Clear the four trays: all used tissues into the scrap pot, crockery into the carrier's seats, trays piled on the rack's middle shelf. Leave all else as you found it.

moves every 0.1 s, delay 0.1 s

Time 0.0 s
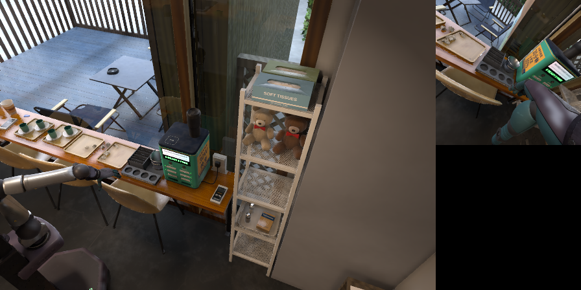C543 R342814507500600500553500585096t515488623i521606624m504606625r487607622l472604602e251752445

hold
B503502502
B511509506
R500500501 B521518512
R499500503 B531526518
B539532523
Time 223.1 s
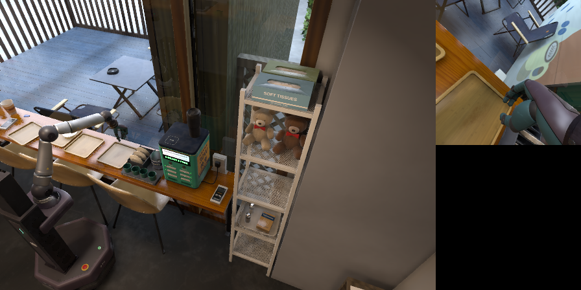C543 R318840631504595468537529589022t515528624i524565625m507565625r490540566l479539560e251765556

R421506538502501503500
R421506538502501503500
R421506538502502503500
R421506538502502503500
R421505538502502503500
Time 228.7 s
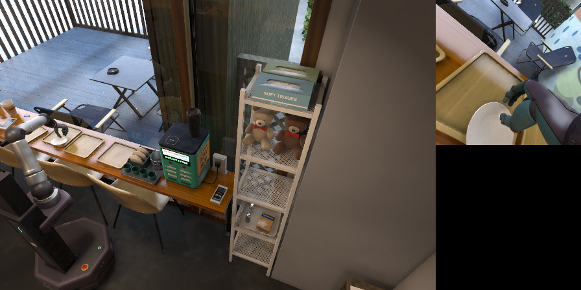C543 R198858660496599489536511592022t515528624i524565625m507565625r490540566l479539560e203770556

hold
R500498499501500500500
hold
hold
hold
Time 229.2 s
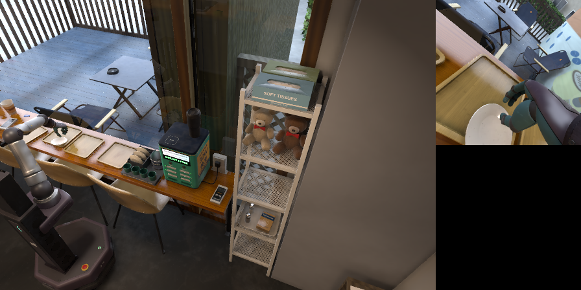C543 R199857660497600492536509593022t515528624i524565625m507565625r490540566l479539560e203770556

hold
Re507498502
Re515496504
Re522495506
Re525495507
Re526496508
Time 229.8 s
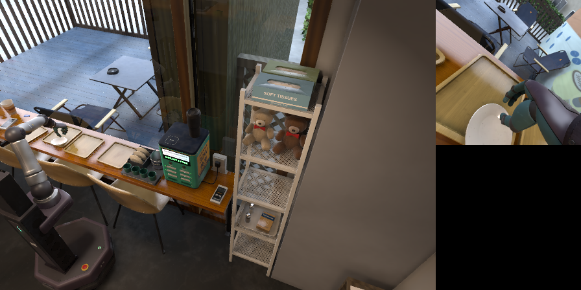C543 R199858660497600492536509593022t515528624i524565625m507565625r490540566l479539560e208769557

Re526497508
R500499499e526498508
Re526499509
R500499496502500499500e521497504
R497498489507500497500e508492491
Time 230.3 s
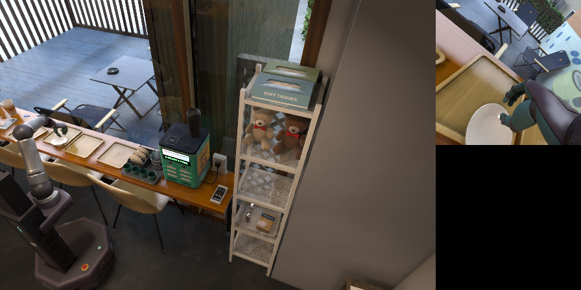C543 R199858660497600492536508593022t515528624i524565625m507565625r490540566l479539560e218767560

R493497480514500495500
R488496470521500492500
R485496462527500490500
R484496457530500489500
R483497456531499489500
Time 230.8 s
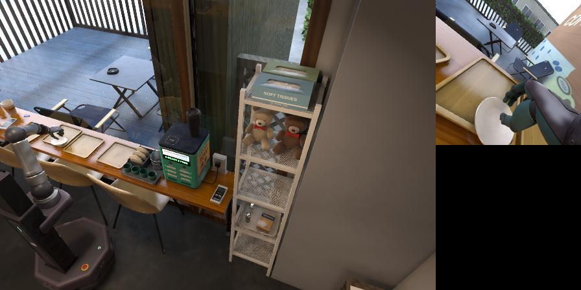C543 R195857650509598519536479591022t515528624i524565625m507565625r490540566l479539560e210762545

R484498457530499489500
R484500463528499491500
R487506472522499493500
R491513482515499496500
R496518492
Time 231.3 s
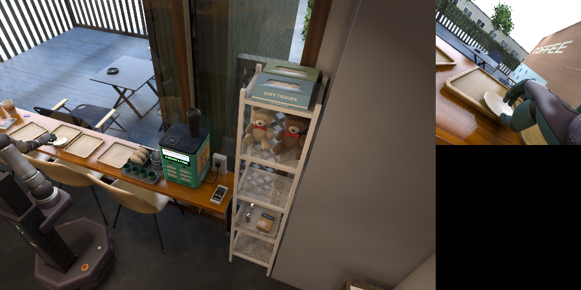C543 R190858637521584551531445578022t515528624i524565625m507565625r490540566l479539560e197764535

R500519499504500499500
R502516504
R503513505t500504500i500495500m500495500
R502507504
R502503502i500494500m500495500
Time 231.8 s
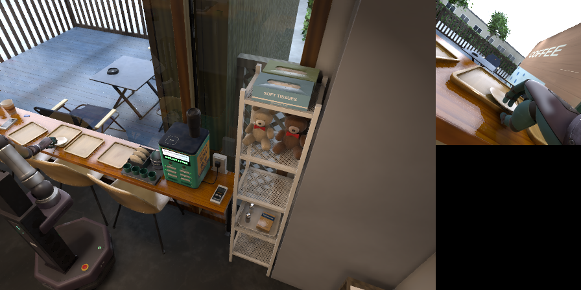C543 R190864638521582553530442576016t515531624i524562626m507561625r490540566l479539560e191768538

Rt500503501i500494500m500495500
Ri500494500m500495500
Rt499504500i500499499m500500499
Rt499506499i499501499m499501499
Rt500506500
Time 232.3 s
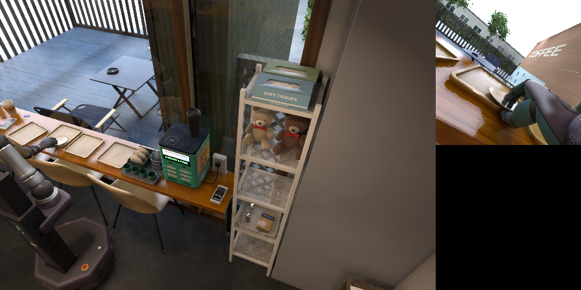C543 R190864639521582553530442576008t515536624i524559626m507559625r490540566l479539560e191768539

hold
Rt500504500
Rt500502499i500498500m500499500
Rt501507498i499496499m500496499r500500499l500500499
Rt501507497i499495498m500496498r500500498l500501498
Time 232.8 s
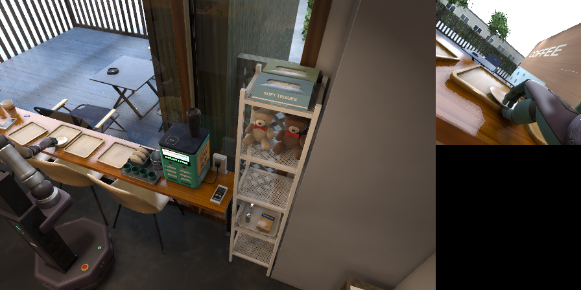C543 R190864639521582553530443576004t515540624i524559626m506560625r490540566l479539560e191768539

Rt501509497i499494498m500494498r500500497l501500497
Rt501510496r500500497l501501497
Rt501511496i499494498m500494498
Rt501512496i499493498r500501498l500501498
Rt501513496m499494497
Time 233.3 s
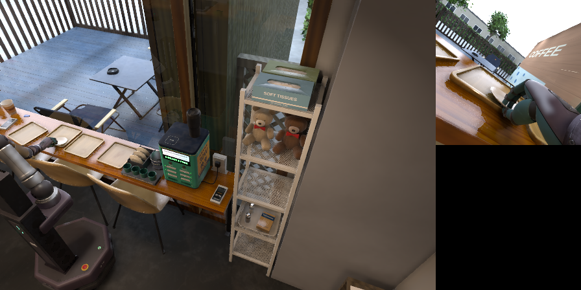C543 R190864639521582553530442576002t515541624i523558625m506558625r490540562l479540556e191768539

Rt501514495i499492498m499493497r500501498
hold
Rt502516493i499491496m500492496r499501498l500500499
R500501500
Rt502518493m500491496l500500499
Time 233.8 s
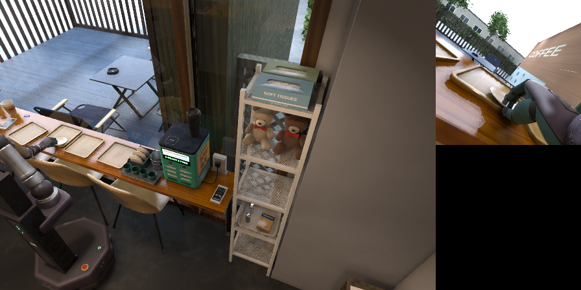C543 R190864639522582554530442576002t516541624i524557625m506558625r490542559l478540554e191768539

Rt501519492i498490497m499491496r500501499
hold
Rt502521491i497489496m499490495r500500499l500501499
hold
Rt503523489i498488495m499488494r500500499l500501499
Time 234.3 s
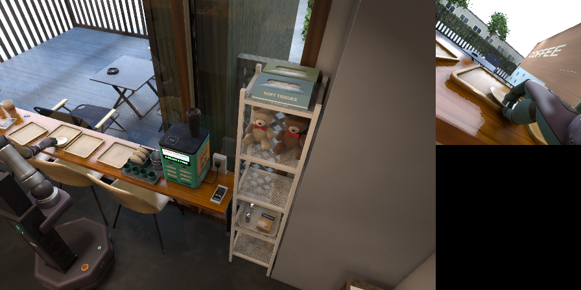C543 R190864639522582554530442576001t515542624i523557625m506558625r490542558l478541553e191768539

R501500500
R501493499t503525488i498487495r500501498l501500499
R501483499498500501500
R500470499495500502500
R500459500492500503500
R501454501485500506500
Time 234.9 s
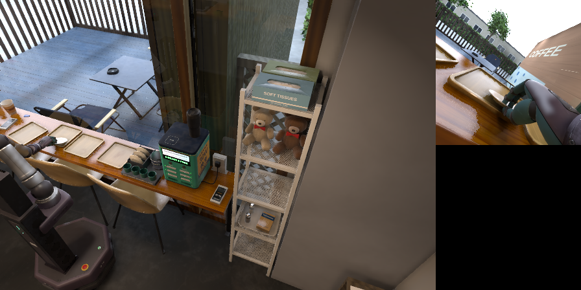C543 R190859639521583551531445577000t515543623i524557625m506558625r490543556l478541552e197764536

R502454502479500508500t503523489i497487494m500487493l500500499
R505455503473500511500
R507457503471499512500
R515461502471499511500t503521490i497486494
R525466500474498510500
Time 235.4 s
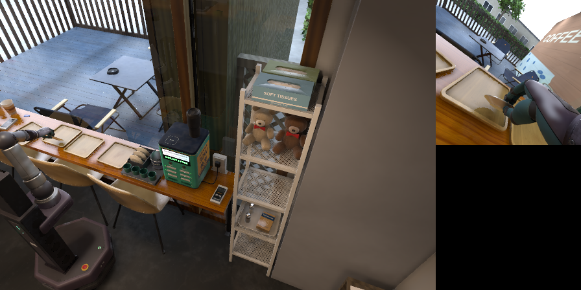C543 R192842639510597523537475589000t515544623i524557625m507558625r490543556l478541551e215756532

R540473498478498508500
R554479497482499506500
R569485495487500503500
R580490494490500501500
R587493493492500499500
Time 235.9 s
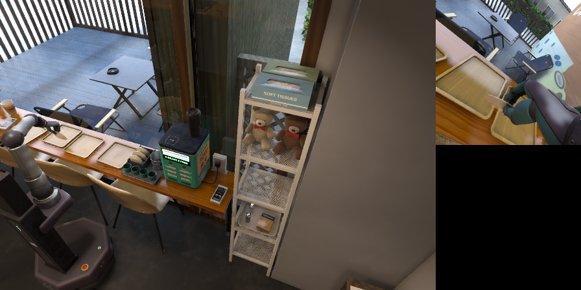C543 R210834638501600496538503593000t515544623i524557625m507558625r490543556l478541551e226754530

R590494493493500498500
R591494492494500498500
R591494492494500498500
R592494492494501498500
R592494492494501498500
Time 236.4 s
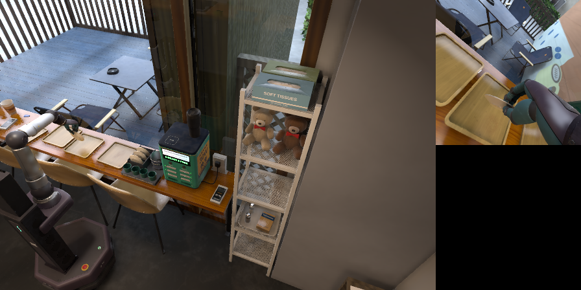C543 R246831635503599487538511592000t515544623i524557625m507558625r490543556l478541551e231754530

R592494492494501498500
R592494492494501499500t503520491m498485492
R591494492494500499500
R591495492494500498500
R591495492494500498500
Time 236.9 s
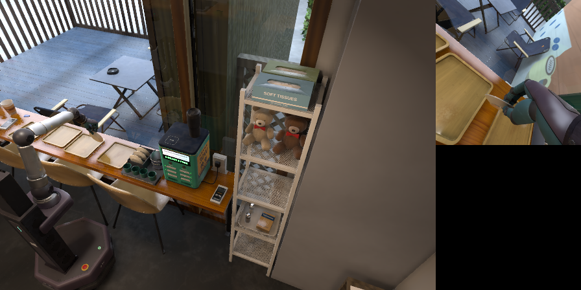C543 R282829632504597478539519590000t515544623i524557625m506558625r490543556l478541551e238756539

R592495492494501498500
R592495492494501498500
R592495492494501498500
R591495491495500498500
R590495489495500499500
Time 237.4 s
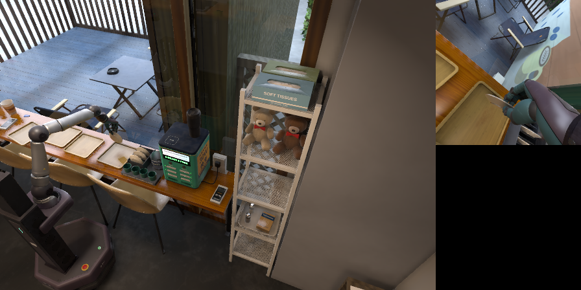C543 R319828629506595469541526588000t515544623i524557625m506558625r490543556l478541551e253764553

R589496485496500499500
R589497481497500499500
R587497476498500499500
R585498473
R565498477499500499500
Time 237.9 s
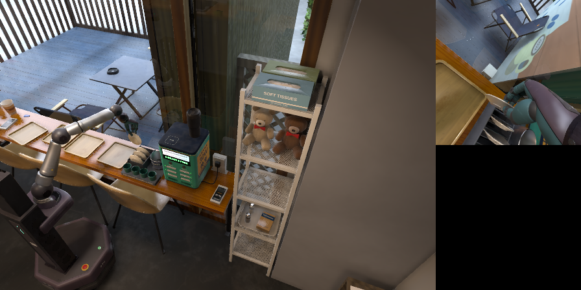C543 R354826622507593465541530586000t515544623i524557625m506558625r490543556l478541551e277779560

R540499484
hold
R505498497
hold
hold
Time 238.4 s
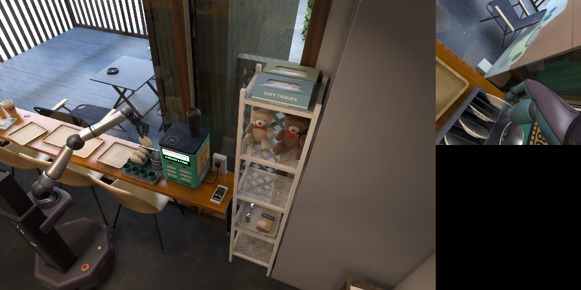C543 R368826617507593464541530586000t515544623i524557625m506558625r490543556l478541551e286786560

hold
hold
hold
R498499499t503519492i496485494
R497498499
hold
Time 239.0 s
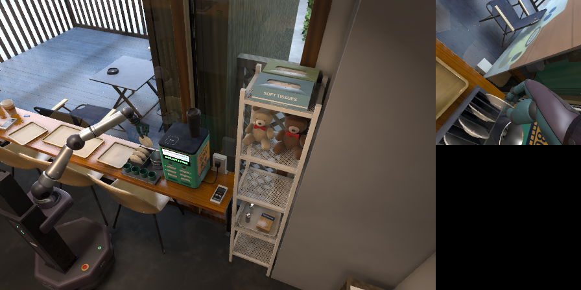C543 R368826617508593464541530586000t515544623i523557625m506557625r490543556l478541551e285786560

hold
hold
R496507498499500501500
R493516496
R493525497
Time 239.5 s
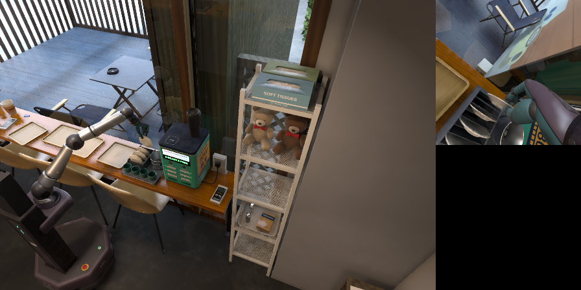C543 R367828617507593463541531586000t515543623i522557625m506556625r490543556l478541551e284785560

R495529499
R498531500
R500530501e496502506
R500527501
R500523501
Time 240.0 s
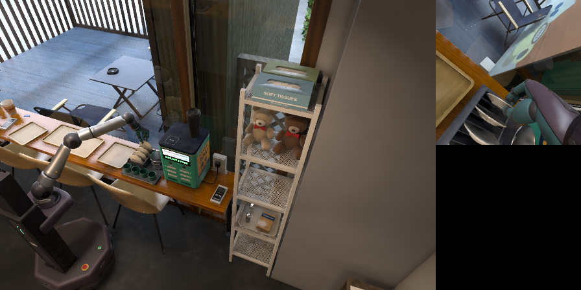C543 R366840617507593463541531586000t515543623i522557625m506556624r490543556l478541551e282783561

R499515500
Rt502515494i499489495m500490494
R499502499t500505498i500496498m500496498
Rt500499500i500501500m500501500
Rt500497500i499503500m499503500
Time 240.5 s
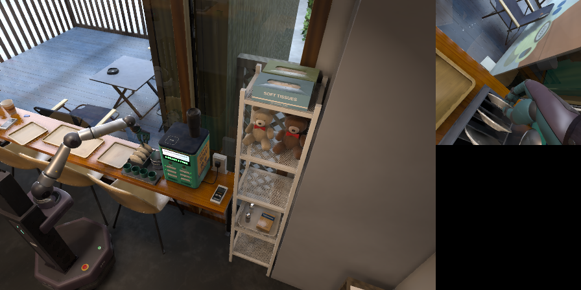C543 R366844617507593463541531586001t515542624i523558625m506557625r490543556l478541551e281784561

Rt500495500i500505500m499505500
Rt500489500i500508500m500508500r500499502l500499504
Ri501504500m501504500r500498506l500499503
Rr500499504l501498505
Ri501499500l500500503
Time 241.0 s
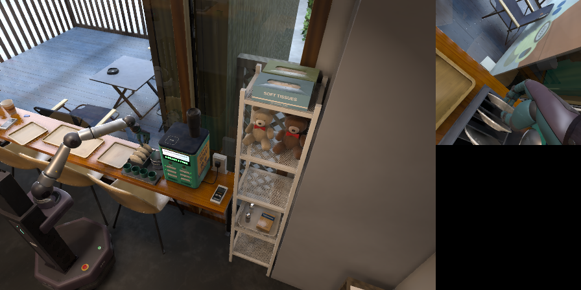C543 R366844617507593463541531586019t515531624i523565625m506564625r490541561l478540554e281784561

Rr500500502l500500503
Rl500500503
Rr500500502
Rr500500502
Rr500500502l501500501
Rr500500502
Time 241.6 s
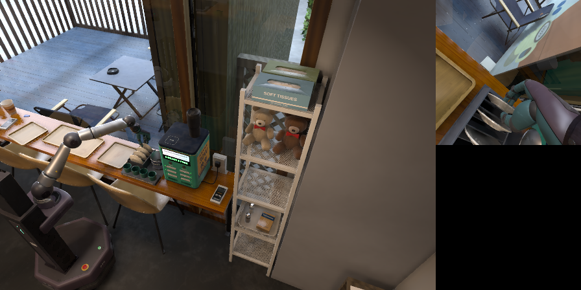C543 R366844617507593463541531586019t515530624i524564625m506564625r490541564l479540559e281784561

R499498499
R495492500r500499501
R489485501500498500500r500499501
R476482500500491501500
R464483498500483503500
R452489495500475504500t500499501
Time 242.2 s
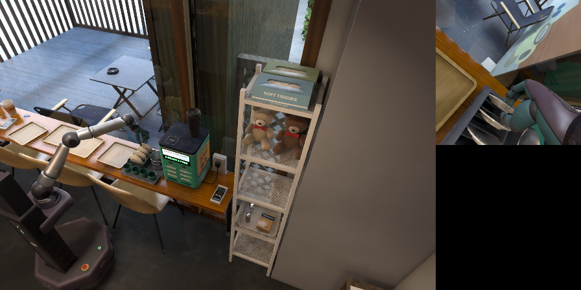C543 R362840617508593463536532588020t515530624i524565625m506565625r490540566l479540559e278779559

R445494492500470506500m500499500
R440500491501467506500t501505499i500497499m500497499r500500499
R437504491501465507500t501510498i499495499m500496499r500500497l500500498
R435507491501465506500t500499500i500500501m500499500r500500501l500499500
R433510492501464506500t499496501i500502501r500500501
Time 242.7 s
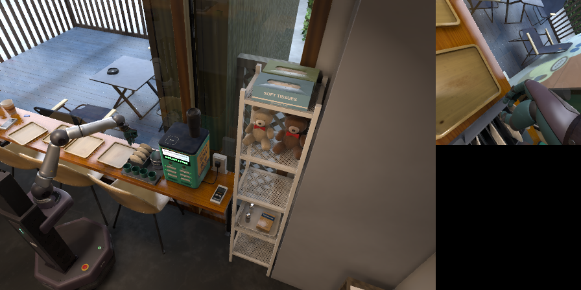C543 R340839615516594469495532595011t516536623i523561625m506562624r490540564l479540558e269767549

R433512492501464506500m500502501
R432513492501464507500
R432513492500465507500t500499500
R432513492500465507500
R433513492500465507500
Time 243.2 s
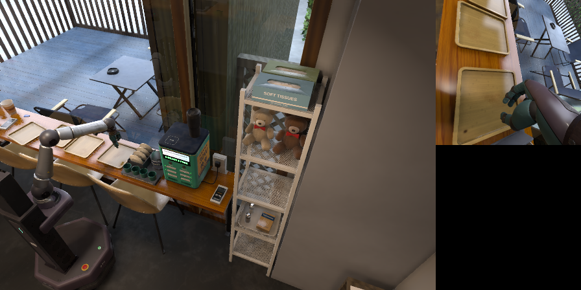C543 R313844613521596479448529580019t515530624i523563626m506564625r490540566l479539559e262761541

R433513492501464507500
R433513492501464507500
R436512492501466506500
R453509494500475505500
R472505496
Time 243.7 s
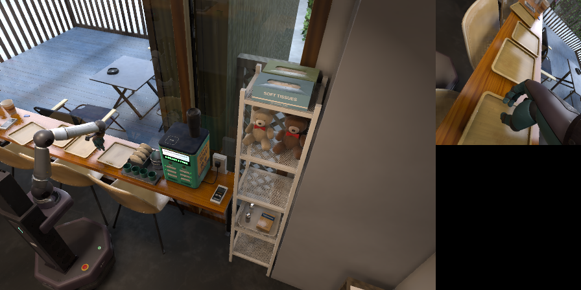C543 R287850610520597490414523547019t515530624i523563626m506564625r490540566l479539559e258759538

R488502497500494502500
hold
R499500499
hold
hold
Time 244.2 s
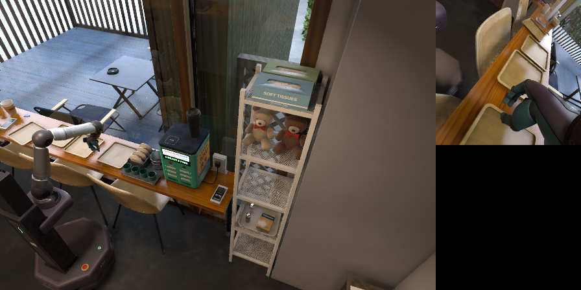C543 R282851610519598492410521539019t515530624i523563626m506564625r490540566l479539559e258759538

hold
hold
R501500499
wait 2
R501505499
R500512499
R500522500
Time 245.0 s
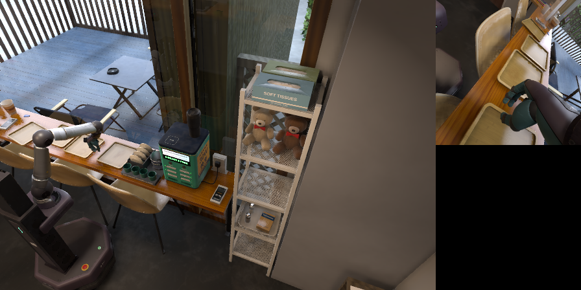C543 R283852610519598492410521539019t515530624i523563626m506564625r490540566l479539559e259759538

R500529500
R500530500
R500527500
R500522500
R499518499
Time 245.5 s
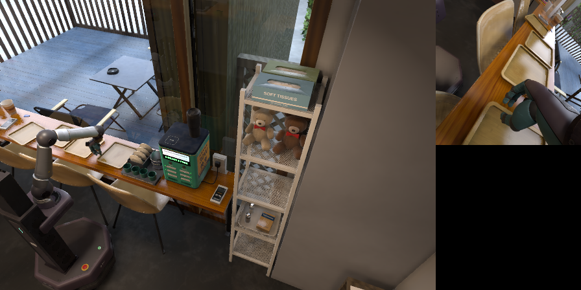C543 R283862610519598491410521539019t515530624i523563626m506564625r490540566l479539559e262762542

R499512499
hold
R500502499
Rt500505500i500495500m500495500
hold
